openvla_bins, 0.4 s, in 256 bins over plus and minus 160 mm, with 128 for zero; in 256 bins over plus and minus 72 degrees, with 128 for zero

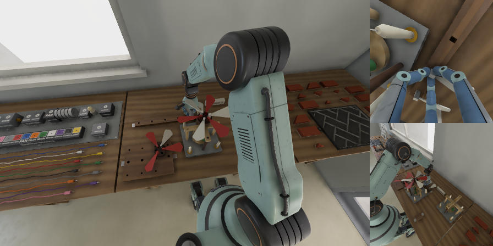R 34 -51 763, 2 62 78, -14 -77 62, 8, tips 0 -11 147, 11 6 148, -11 5 148. Base. Camera 671, 0 -51 -86

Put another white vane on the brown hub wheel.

128 128 128 128 128 128 0 128 133 125 120 125 122 136 124 122 128 128 128
